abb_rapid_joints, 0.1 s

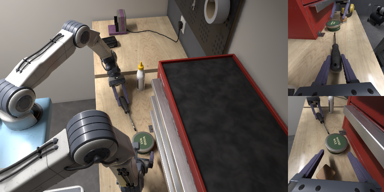R joints -10 52 119 112 46 10, 693 57 52, 24 73 -64, 95 -31 0, 80. L joints 48 71 78 44 77 25, 656 362 23, 18 -82 -55, -98 -21 0, 33. Torso joints 789. Camera 609 -410 900, 13 67 -73, 98 -17 2
T_ROB_R: MoveAbsJ [-10.5,52.4,119.1,111.8,46.3,10.2], vmax, fine, tool0;
T_ROB_R: g_MoveTo 80.0;
T_ROB_L: MoveAbsJ [48.4,71.5,77.9,43.8,77.2,24.6], vmax, fine, tool0;
T_ROB_L: g_MoveTo 32.9;
Set_torso [788.5];

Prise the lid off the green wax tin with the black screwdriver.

T_ROB_L: MoveAbsJ [47.9,70.9,77.4,44.8,79.6,25.6], vmax, fine, tool0;
T_ROB_L: g_MoveTo 0.0;
